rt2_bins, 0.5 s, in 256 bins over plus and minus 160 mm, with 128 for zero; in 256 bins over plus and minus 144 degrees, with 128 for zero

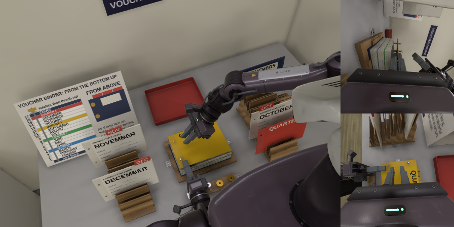R 483 54 160, 1 61 -79, 100 -2 -1, 16. L 422 82 82, 100 0 0, 0 -2 100, 1. Base. Camera 6 198 1034, 56 -12 -82, -33 -94 -9

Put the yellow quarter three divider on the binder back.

0 99 136 158 154 136 116 197 126 127 128 128 128 128 234 128 128 128
